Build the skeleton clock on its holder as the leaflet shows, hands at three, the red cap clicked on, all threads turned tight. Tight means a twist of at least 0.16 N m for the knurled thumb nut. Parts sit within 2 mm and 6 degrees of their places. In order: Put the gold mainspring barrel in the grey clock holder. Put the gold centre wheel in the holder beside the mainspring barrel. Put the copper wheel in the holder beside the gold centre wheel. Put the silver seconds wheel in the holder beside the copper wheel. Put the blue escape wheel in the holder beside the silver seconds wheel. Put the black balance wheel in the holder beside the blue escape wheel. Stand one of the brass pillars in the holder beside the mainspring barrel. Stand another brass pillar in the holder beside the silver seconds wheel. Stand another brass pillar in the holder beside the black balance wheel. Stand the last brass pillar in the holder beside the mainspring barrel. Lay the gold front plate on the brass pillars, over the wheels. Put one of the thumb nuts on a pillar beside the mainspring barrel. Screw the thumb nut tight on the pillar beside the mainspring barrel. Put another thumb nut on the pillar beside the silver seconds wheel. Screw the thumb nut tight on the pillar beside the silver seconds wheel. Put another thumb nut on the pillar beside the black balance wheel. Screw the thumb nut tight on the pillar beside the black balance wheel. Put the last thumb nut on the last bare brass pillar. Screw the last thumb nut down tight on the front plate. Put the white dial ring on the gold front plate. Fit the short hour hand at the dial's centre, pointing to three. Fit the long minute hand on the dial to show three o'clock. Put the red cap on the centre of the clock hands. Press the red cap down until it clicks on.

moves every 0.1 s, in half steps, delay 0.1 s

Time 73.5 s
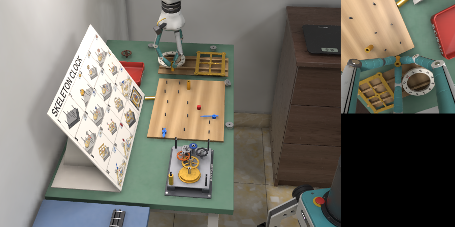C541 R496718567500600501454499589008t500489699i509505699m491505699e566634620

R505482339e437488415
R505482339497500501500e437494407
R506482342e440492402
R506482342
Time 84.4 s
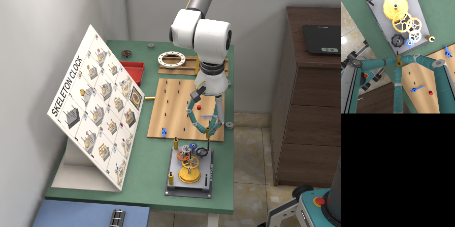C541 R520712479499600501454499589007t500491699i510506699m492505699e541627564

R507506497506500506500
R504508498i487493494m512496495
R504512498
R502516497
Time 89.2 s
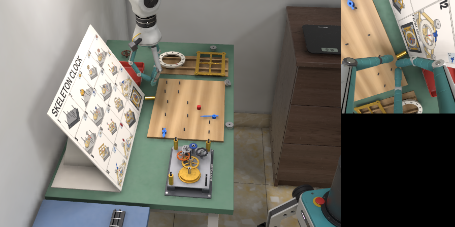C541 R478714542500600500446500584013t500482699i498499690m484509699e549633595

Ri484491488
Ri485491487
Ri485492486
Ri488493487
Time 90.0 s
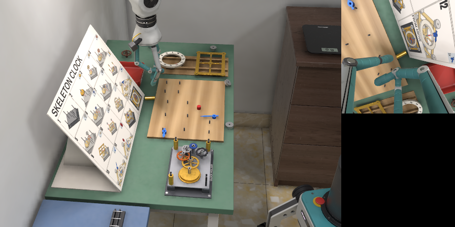C541 R478714542500600500446500584039t500482699i464480660m485509699e549633595

R500506500i499500497
R496522502i499499497
R490544508500502500500i499499497
R483564513
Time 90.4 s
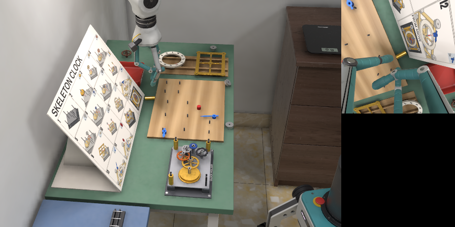C541 R478716542500600500446500584040t500482699i463479654m485509699e549634595

R481570516500504500500i500500497
R484564514i500500497
R489546510
Ri500500497
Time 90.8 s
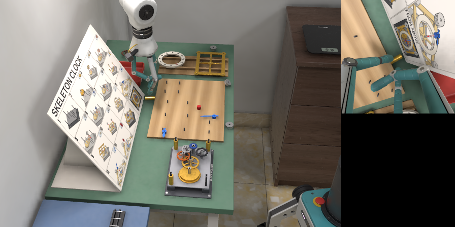C541 R475727544501600500448500585041t500482699i462478649m485509699e548639593

Ri500500497
Ri500500497
Ri500500497
Ri500500497
R501500498i500500497
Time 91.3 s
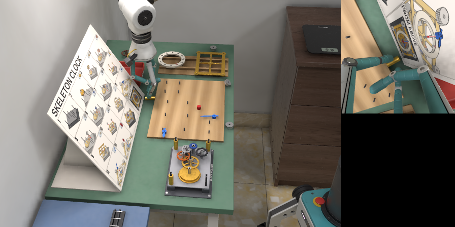C541 R474730545500600500448500585041t500482699i462478643m485509699e548641593

R501508498500498500500i500500496
R502520497
R504524498i500500496
R504524498500498500500i500500496
hold
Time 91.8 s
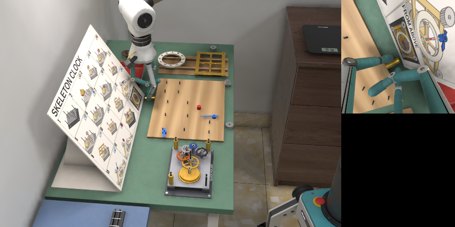C541 R474733545500600500447500585041t500482699i461478639m485509699e548642592

Ri500500496
R501500498
Ri500500496
Ri500500496
hold
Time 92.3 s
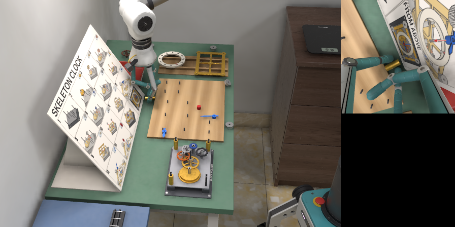C541 R474735545500600500447500585041t500482699i461478632m485509699e548643592

Rt500503501i500500497m503498501
Ri500500497
Rt500503501i500500497m503499501
Rt500505500i500500497
Rt500505500i500500497
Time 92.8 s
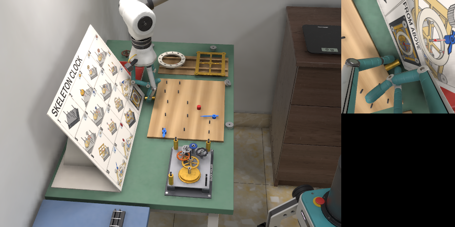C541 R474734545500600500447500585037t500485700i462478628m486507700e548643592

Rt500505500i500500497
Rt500506499i500500497
Rt500507498i500500497
Rt500507498
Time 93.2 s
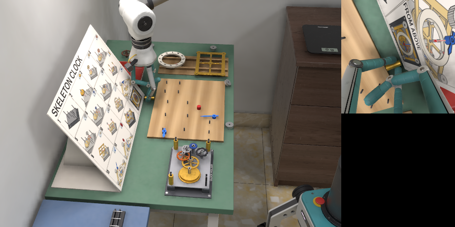C541 R474734545501600500447500585034t500490700i462478624m487508700e547643592

Rt500506498
hold
Rt500502498
Rt500500499
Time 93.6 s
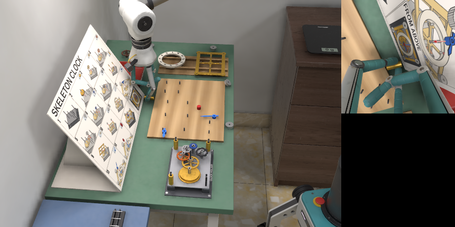C541 R474734545500600500447500585032t500493699i462478622m486509700e547643592

Rt500498499
R503498499t500498501
R503488499t500498501
R505476496500504500500t500500502
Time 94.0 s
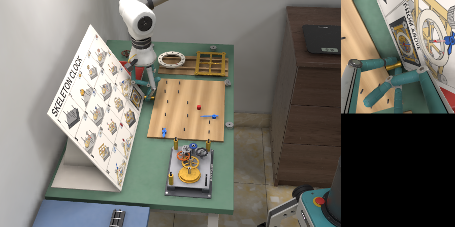C541 R474734545500600500447500585034t500490699i462478622m486509700e547643592

R516466486500518500500t500502501e501480503
R529464471500536500500t500504500m502499500
R551470451502562501500t500505498
R567478433502586501500m503498500
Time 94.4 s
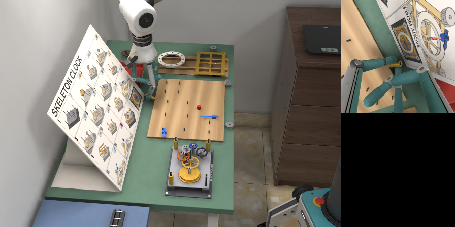C541 R475731543501600500454500589034t500491701i462478622m487509701e548641593

R581484418500604500500t500502498
R589486409500616500500
R591486406500620500500t500499499m503498500e496484491
R593490407500620500500t500498500e493484484
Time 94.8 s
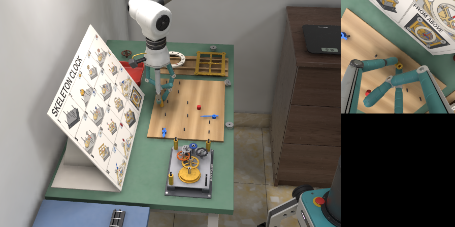C541 R487728532500600500504500600033t500492699i462478622m487510702e548637594

R582496416500608500500e493486481
R568506431498592499500t500501501e493496481
R548518452498564499500t500503501m502499500
R529526471498538499500
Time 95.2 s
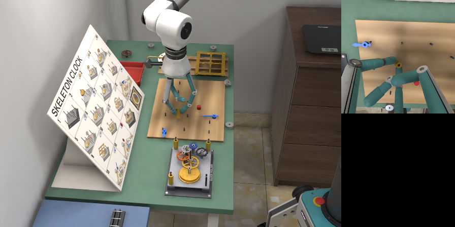C541 R500727518500600500561500579034t500490699i462478622m488509702e547634591

R516522486500518500500t500503500m503498500
Rt500503499m503498500
Rt500503498
hold
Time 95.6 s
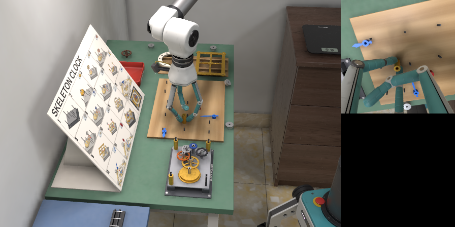C541 R504731514500600500574500567033t500492700i462478622m489510703e546636589

hold
hold
R501500498500500496500
hold
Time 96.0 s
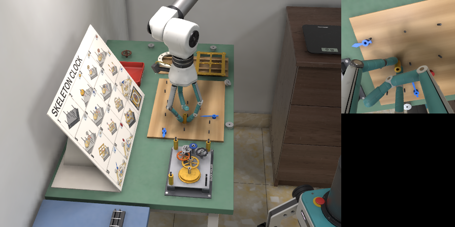C541 R504731514500600500574500567032t500492699i462478622m489511703e546636589

R498502499501500494500
R498502499501500494500
R499502497
hold
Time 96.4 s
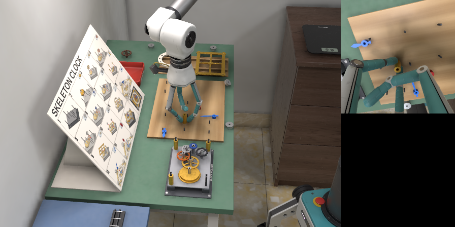C541 R504731514503600500574497567032t500493699i462478622m489511703e546637588

hold
hold
Rt500497499m495503500
Rm496502500
hold
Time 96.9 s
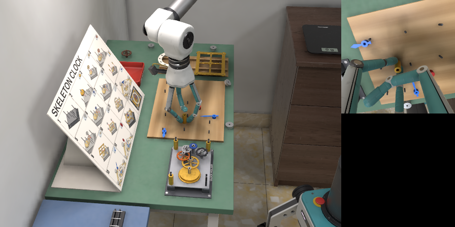C541 R503732514505600500574496567033t500492699i462478622m488511703e546637587

Rt500496500m496501500
Rt500495500m496501499
Rt500494501m498501500
Rt500493501m499499499
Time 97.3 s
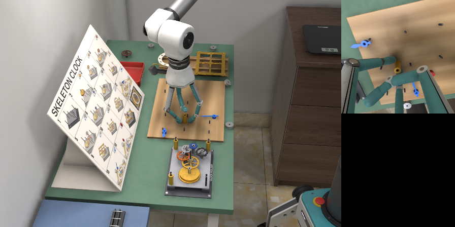C541 R503732514505600500574496567040t500487698i462478622m483513703e546637587

Rt500493501m499499499
Rm497499499
Rm497500499
Rm499499499
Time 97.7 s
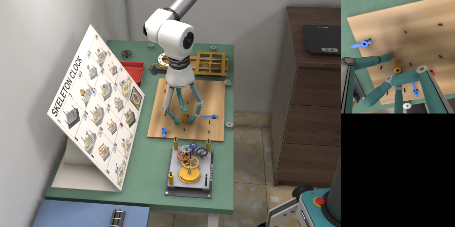C541 R503732514504600500574496567047t500478699i462478622m480513702e546637587

hold
Rm501499498
hold
R503492499
R503482499
R503468499
R501452498
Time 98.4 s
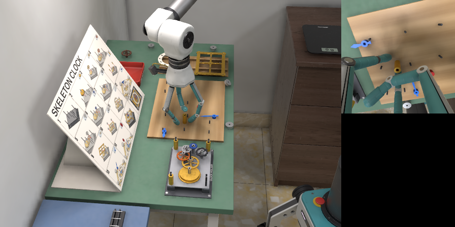C541 R504731514505600500574496567046t500478699i462478622m481511699e546637587

R501444498
R501446498
R503460499
R503476499
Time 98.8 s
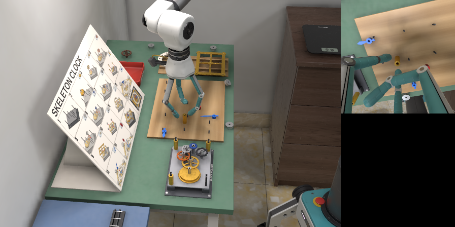C541 R503723514504600500574497567046t500478699i462478622m481511699e546633588

hold
hold
hold
R504498498502500501500t500502500i510506534m502499500
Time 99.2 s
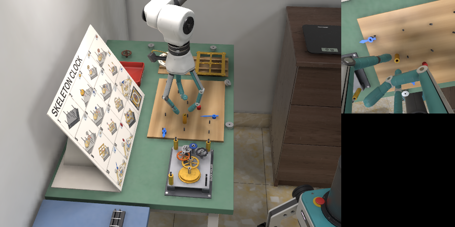C541 R503721514504600500574497567046t500478699i462478622m481511699e546632588

R505500496501500503500i554531577m503498499
R508500495t500508498i550529570m510494497
R509502494500500504500t500501500i542524538m501499500
R509502496i515509507
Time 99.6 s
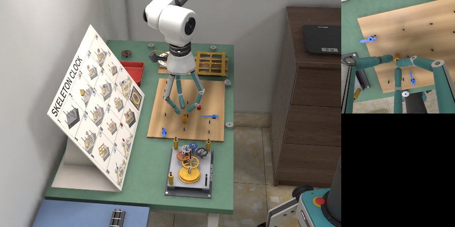C541 R504721514503600500574497567015t500483698i508505697m487508698e546632588

R508502495500500504500t500497501m496502502
R507502497
R507500497500500504500
hold
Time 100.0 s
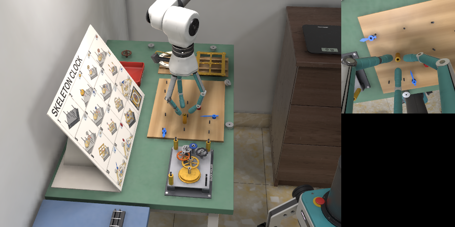C541 R505722513501600500574499567025t500481699i516510700m483510699e547632589

R504498498
R504498498500500500500
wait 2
R501506498
R502514497
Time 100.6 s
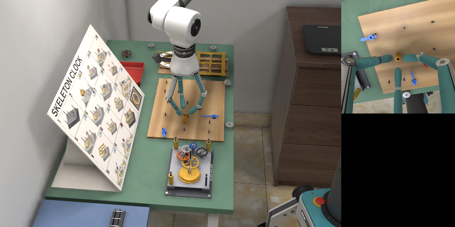C541 R505722513500600500574500567025t500481699i516510700m483510699e547632589

R502524497
R504528498
R503526499
R503520499
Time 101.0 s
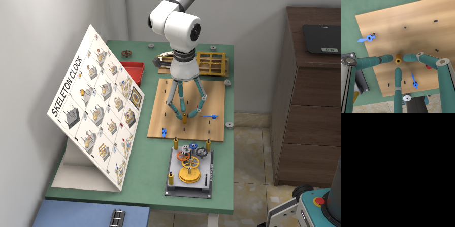C541 R505726513501600500574499567025t500481699i516510700m483510699e547633589

R501512498
hold
hold
hold
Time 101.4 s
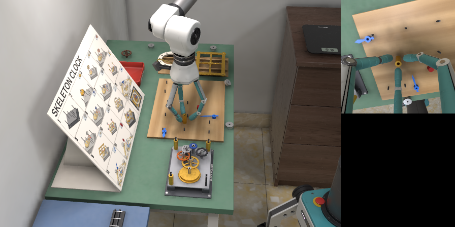C541 R505728513501600500574500567025t500481699i516510700m483510699e546635589

hold
Rt500504500i496497500m504498500
hold
Rt500504500i496497500m504498500
R503498499t500504500i495498500m504498500
Rt500504500i495498500m504498500
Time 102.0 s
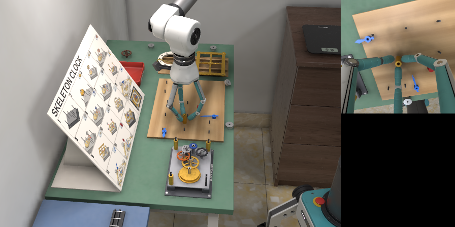C541 R505728513501600500574500567017t500485699i512507700m487508699e546635589

Rt500504500i495498500m504497500
Rt500504500i499499500m504497500
Rt500502499i496497498m504498498
Rt500506498i490494496m509495496
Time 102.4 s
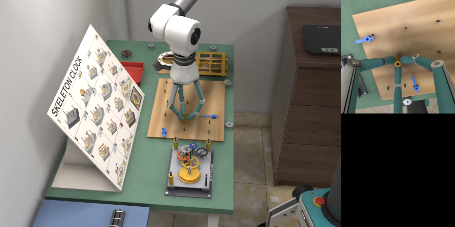C541 R505728513501600500574500567010t500488700i509506700m490506700e546635589

Rt500507497i488493495m510495495
R502490497t500506498i491495496m508496497
R503476495
R505460477
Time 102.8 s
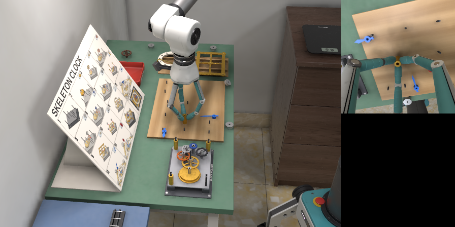C541 R505728513501600500574500567008t500489699i508505699m491505699e546635589

R511450451t500506498i492494497e489474465
R517446412
R523450378t500507498m508495497
R528456355i491494496
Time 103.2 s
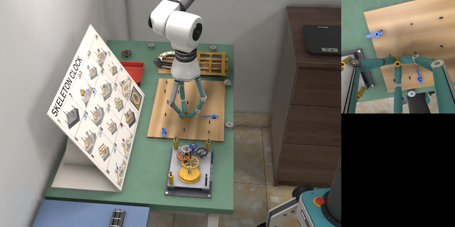C541 R506722507501600500574500567008t500489699i508505699m491505699e545631584

R530460345i490494496m509495497
R531462338
R531462338t500507497m509495496
R532464341i490493496
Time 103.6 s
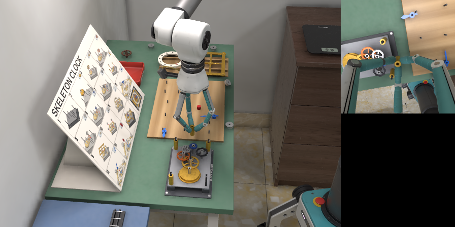C541 R510715483501600500574499567008t500489699i508505699m491505699e541629565

R530466347t500508497m510495496
R528472362
R522482384i489493495m510494496e516496390
R518498413e514506420
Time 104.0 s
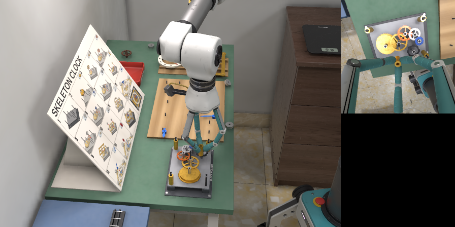C541 R515710458501600501574499567008t500489699i508505699m491505699e541628542

R512514442i489492495e511508444
R508522467e505516468
Re502510485
hold
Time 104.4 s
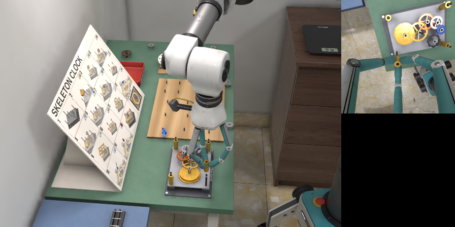C541 R517711446501600500574499567008t500489699i508505699m491505699e543628530

hold
hold
R503502499
R504506500503500499500
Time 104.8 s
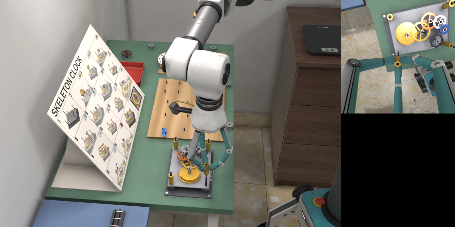C541 R517712445501600500574499567008t500489699i508505699m491505699e543629530

R504510500
R503512499
R503514499502500501500
R503516499
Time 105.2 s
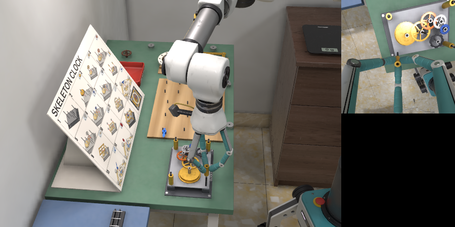C541 R517714446501600501574498567008t500489699i508505699m491505699e543630529

R503522499
R504530498
R503536499
R501540498
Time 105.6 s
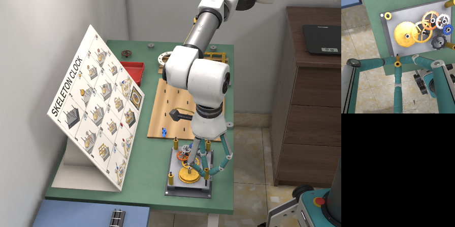C541 R517718446501600502574498567008t500489699i508505699m491505699e543631529

R501534498
R504528498
R503516499
hold
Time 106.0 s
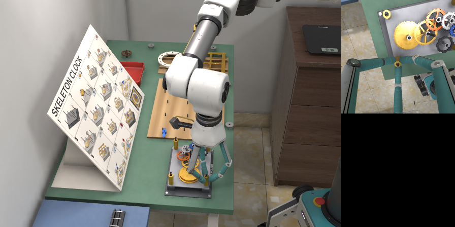C541 R517724446501600502574498567008t500489699i508505699m491505699e543635528

R501500498
hold
hold
hold
R503498499t500504499i495496498m505496498
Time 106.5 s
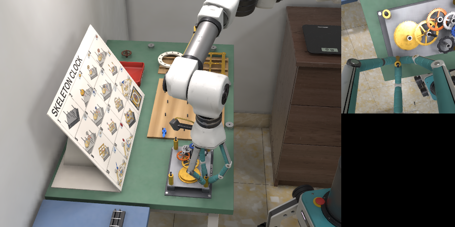C541 R517725446501600502574498567009t500488699i508505699m491505699e543636528

R503500499t500499500i499500500m500500501
Ri501500500m499501500
R501496498t500499500i501501500m499501500
R501490498t500498500i502501500m498501499
R503480499t500497500i503501500m498501500
R503466499m498501500
R503454499i504502500m498502500
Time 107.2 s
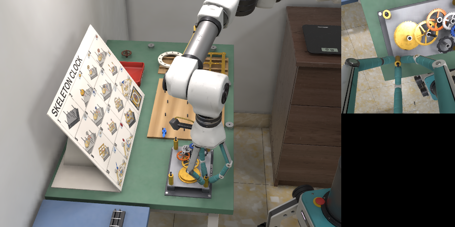C541 R517724446501600502574498567014t500485699i511506700m488507699e543635528

R504450498m498501500
R504450498t500499500m498501500
R504464498
Rt500499501
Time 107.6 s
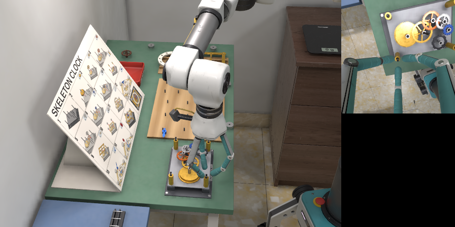C541 R517716446501600501574499567020t500484699i514508700m486508699e543631529

hold
hold
hold
R502480508t500498500i502501500m498501500
R505464522500504500500t500492500i507504500m493504500
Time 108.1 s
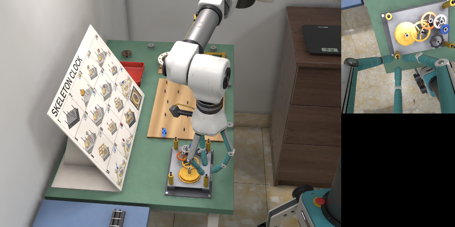C541 R517714446501600501574498567021t500483700i515508700m485508699e543630529

R509458557500510500500t500487500i512507500m488507500
R516466592500516500500t500484500i514509500m485508500
R520484627500522500500t500483500i515509500m485509500
R521500649500524500500t500483500i515509500m485509500
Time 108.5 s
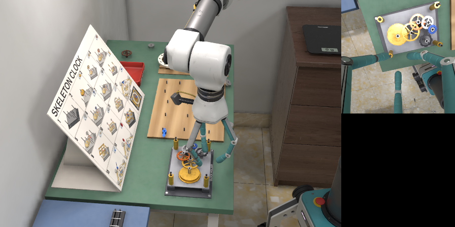C541 R518709453500600501577499564047t500470700i526515700m474515699e542626537

R524512660500528500500t500483500i516509500m485509500
R526520664500528500500t500483500i516509500m484509500
R525520661500528500500t500486500i513507500m487507500
R525522661501528498500e532500654
